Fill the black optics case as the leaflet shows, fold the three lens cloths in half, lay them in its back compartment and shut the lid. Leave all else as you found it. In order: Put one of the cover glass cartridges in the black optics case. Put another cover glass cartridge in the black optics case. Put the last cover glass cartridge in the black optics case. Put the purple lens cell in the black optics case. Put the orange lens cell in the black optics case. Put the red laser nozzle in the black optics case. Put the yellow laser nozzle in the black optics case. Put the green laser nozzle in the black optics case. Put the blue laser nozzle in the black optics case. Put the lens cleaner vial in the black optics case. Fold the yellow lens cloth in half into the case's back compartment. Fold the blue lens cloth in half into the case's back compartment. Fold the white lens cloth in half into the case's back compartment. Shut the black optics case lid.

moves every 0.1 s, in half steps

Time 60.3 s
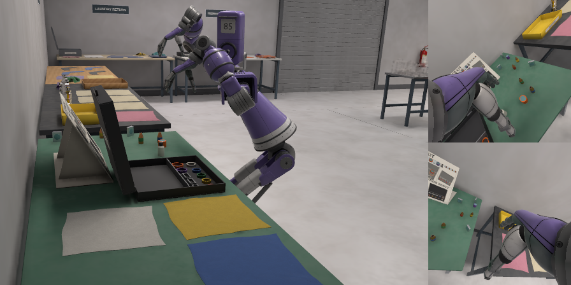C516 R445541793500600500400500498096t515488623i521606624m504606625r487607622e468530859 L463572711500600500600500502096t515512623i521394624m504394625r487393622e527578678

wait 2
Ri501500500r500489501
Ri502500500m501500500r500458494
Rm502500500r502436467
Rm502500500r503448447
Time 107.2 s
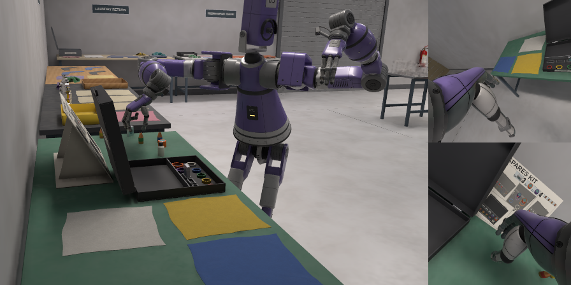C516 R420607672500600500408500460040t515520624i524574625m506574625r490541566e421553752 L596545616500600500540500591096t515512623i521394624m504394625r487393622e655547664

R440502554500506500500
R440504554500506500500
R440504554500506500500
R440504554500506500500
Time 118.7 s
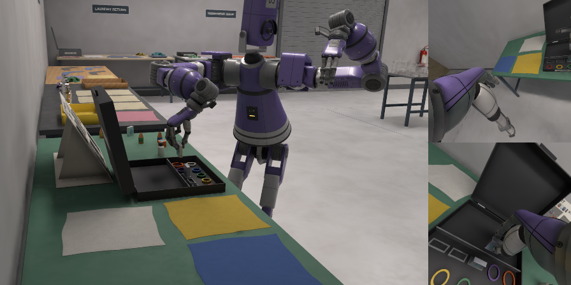C516 R470608613500600501405501470007t515534625i524556626m506557625r490543556e447553679 L596545616500600500540500591096t515512623i521394624m504394625r487393622e655547664

R550504438498504500500
R550502438498504500500e574500451
R546508438498504500500e578500453
R542516440498504502500
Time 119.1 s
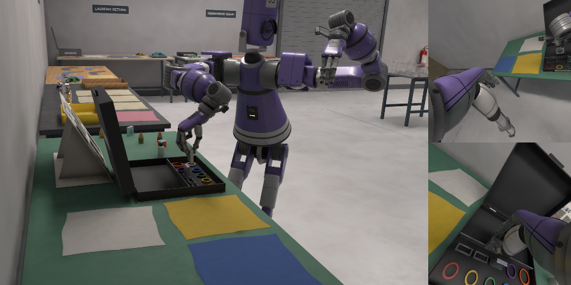C516 R481609599500600500403501474007t515534625i524556626m506557625r490543556e463554668 L596545616500600500540500591096t515512623i521394624m504394625r487393622e655547664

R532534445
R524546451
R513554468
R507554482e532542495
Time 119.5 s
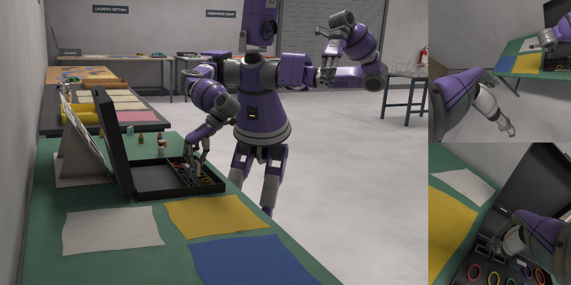C516 R486618590500600501403500475007t515534625i524556626m506557625r490543556e477560663 L596545616500600500540500591096t515512623i521394624m504394625r487393622e655547664

R500544492e516536501
R500534498
R498516500
hold
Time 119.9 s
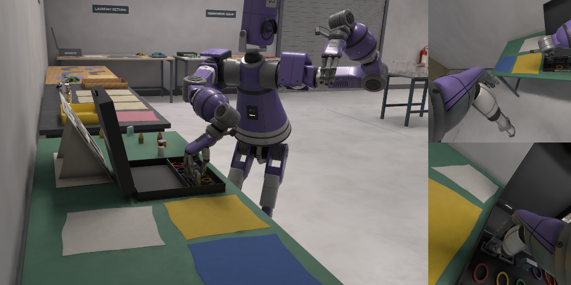C516 R486625589500600500403500475007t515534625i524556626m506557625r490543556e480565663 L596545616500600500540500591096t515512623i521394624m504394625r487393622e655547664

hold
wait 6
Rt502515495m500495498
R500502500498498500500
R500504500496496500500
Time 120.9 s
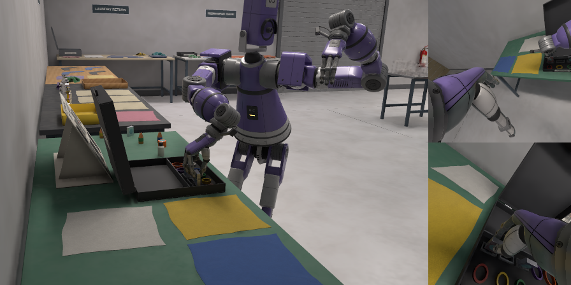C516 R486625589500600499403500474007t515534625i524556626m506557625r490543556e479565663 L596545616500600500540500591096t515512623i521394624m504394625r487393622e655547664

R500504500496494500500
R500504500496494502500
R502504500496496502500
R500506500e492514504
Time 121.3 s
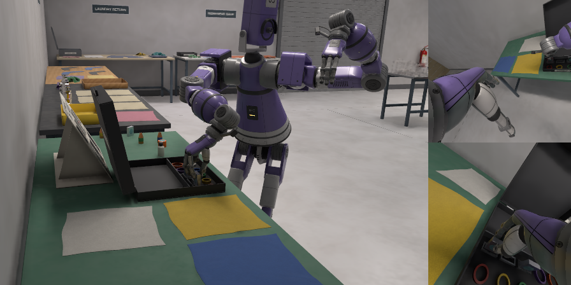C516 R486626588499600496404498471007t515534625i524556626m506557625r490543556e477566664 L596545616500600500540500591096t515512623i521394624m504394625r487393622e655547664

R500508500e498518504
R500510500
R500500500 L500500500
hold
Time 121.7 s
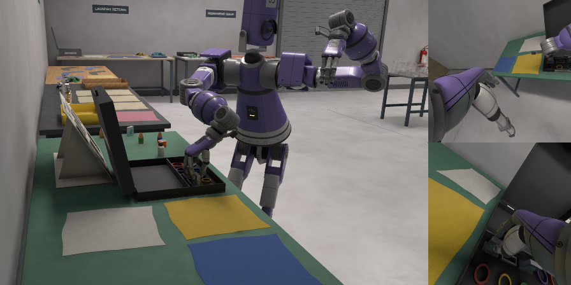C516 R486627588499600496404497471007t515534625i524556626m506557625r490543556e477568664 L596545616500600500540500591096t515512623i521394624m504394625r487393622e655547664

hold
hold
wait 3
R500500498498498500500
hold
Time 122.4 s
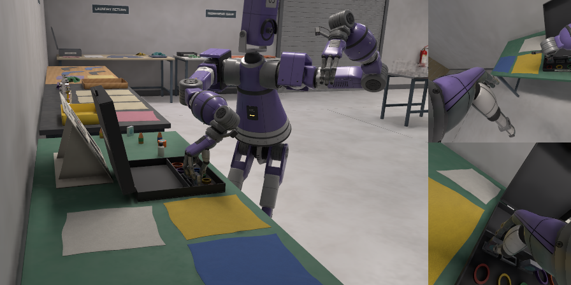C516 R486627588499600495405497470007t515534625i524556626m506557625r490543556e476568664 L596545616500600500540500591096t515512623i521394624m504394625r487393622e655547664

R498498498
hold
R500502500
R500506500
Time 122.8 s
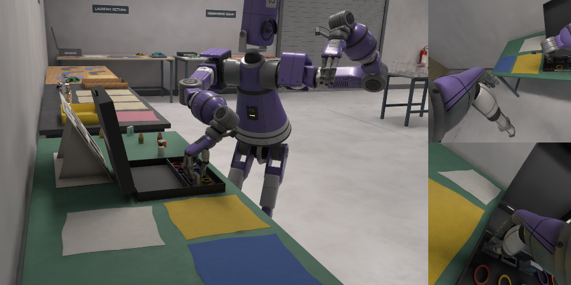C516 R486627588499600495405497470007t515534625i524556626m506557625r490543556e476568665 L596545616500600500540500591096t515512623i521394624m504394625r487393622e655547664

R500508500
R502510500
R500498500
hold
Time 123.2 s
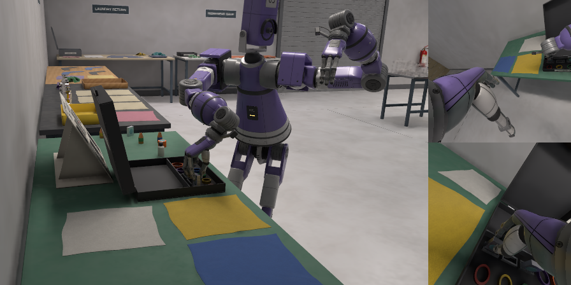C516 R486627588499600495405497470007t515534625i524555626m506557625r490543556e476568665 L596545617500600500540500591096t515512623i521394624m504394625r487393622e655547664

hold
hold
hold
hold
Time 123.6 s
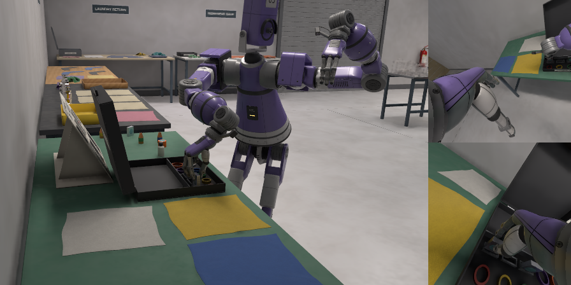C516 R486627588499600495405497470007t515534625i524556626m506557625r490543556e476568665 L596545616500600500540500591096t515512623i521394624m504394625r487393622e655547664

hold
R502502500
R502504500
R500504500
hold
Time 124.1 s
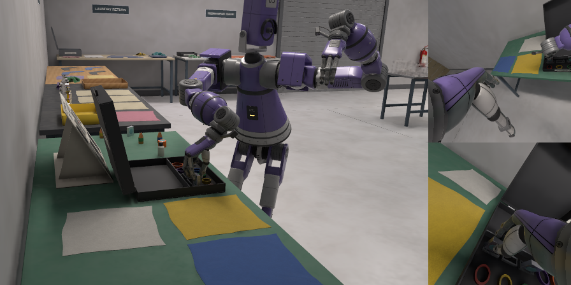C516 R486627588499600495405497470007t515534624i524556626m506557625r490543556e476568665 L596545616500600500540500591096t515512623i521394624m504394625r487393622e655547664

hold
Rm499493497
R500500500
hold
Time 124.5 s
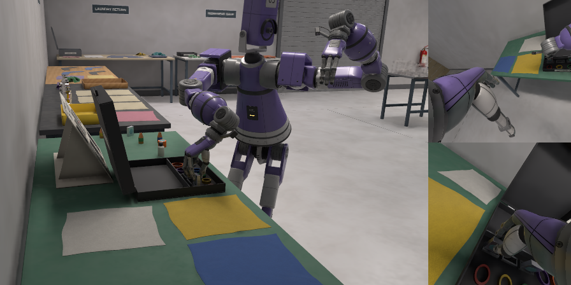C516 R486627588499600495405497470007t515534625i524556626m506557625r490543556e476568665 L596545616500600500540500591096t515512623i521394624m504394625r487393622e655547664

R502498500
R502496500
R500498498
R500500496
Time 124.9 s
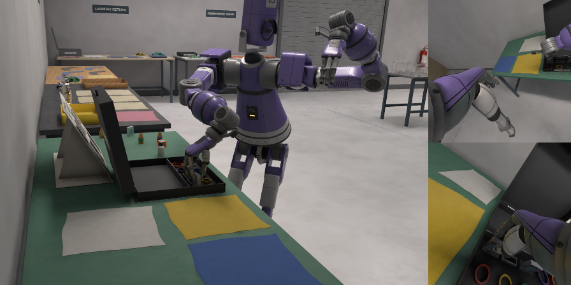C516 R486627588499600495405497470007t515534625i524556626m505557625r490543556e476568665 L596545616500600500540500591096t515512623i521394624m504394625r487393622e655547664

R500502498
R500502500
R500504500
R500504500
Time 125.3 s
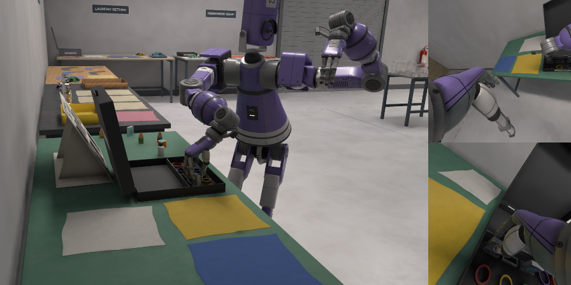C516 R486627588499600495405497470007t515534625i524556626m505557625r490543556e477568664 L596545616500600500540500591096t515512623i521394624m504394625r487393622e655547664

R500504502
R498502502
R496498500
R500498500
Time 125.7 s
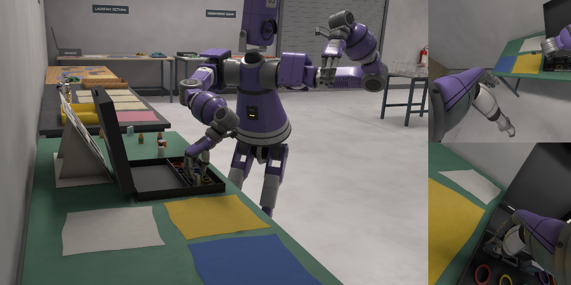C516 R486627588499600495405497470007t515534625i524556626m505557625r490543556e476568665 L596545616500600500540500591096t515512623i521394624m504394625r487393622e655547664

R502500500
R502502500
R500504500
hold
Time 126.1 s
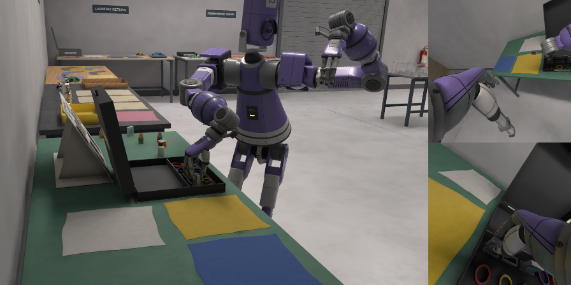C516 R486627588499600495405497470007t515534625i524556626m505557625r490543556e476568665 L596545616500600500540500591096t515512623i521394624m504394625r487393622e655547664

R500504500
R498502500
R498500500
R498500502
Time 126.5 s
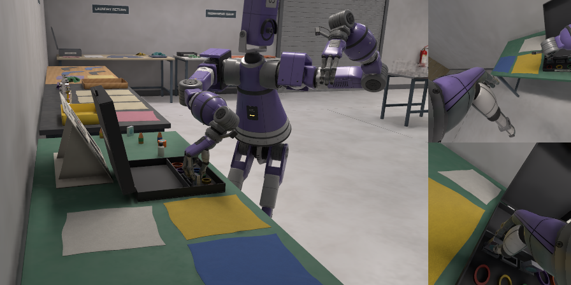C516 R486627588499600495405497470007t515534625i524555626m505557625r490543556e476569665 L596545616500600500540500591096t515512623i521394624m504394625r487393622e655547664

R500498502
R500496502
R502498502i498490496
R502502502
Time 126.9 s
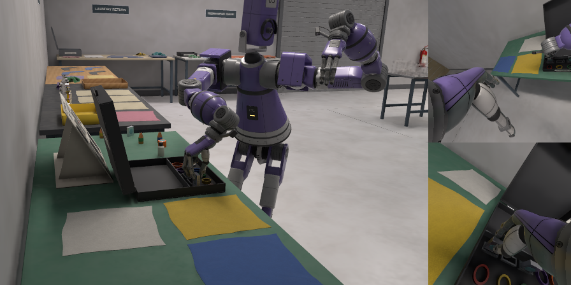C516 R486627588499600495405497470007t515534625i525555626m505557625r490543556e475568665 L596545616500600500540500591096t515512623i521394624m504394625r487393622e655547664

R500504500
R500504500
hold
R500504500
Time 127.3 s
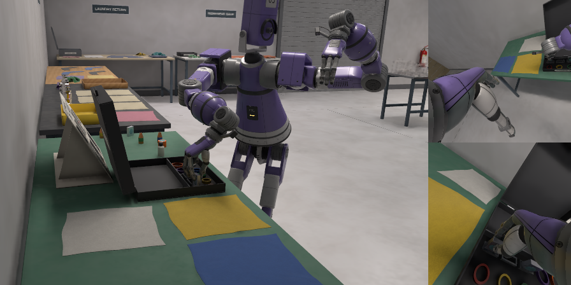C516 R486628589499600495405497470007t515534625i525555626m505557625r490543556e475569665 L596545616500600500540500591096t515512623i521394624m504394625r487393622e655547664

hold
R500504498
hold
hold
R500504500
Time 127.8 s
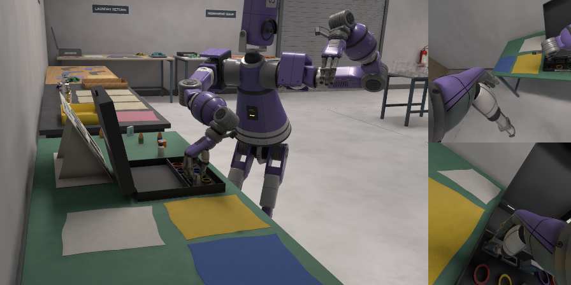C516 R486628589499600495405497470007t514534625i525554626m505557625r490543556e476569665 L596545617500600500540500591096t515512623i521394624m504394625r487393622e655547664

R500502500
hold
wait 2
R500500500
R500498502
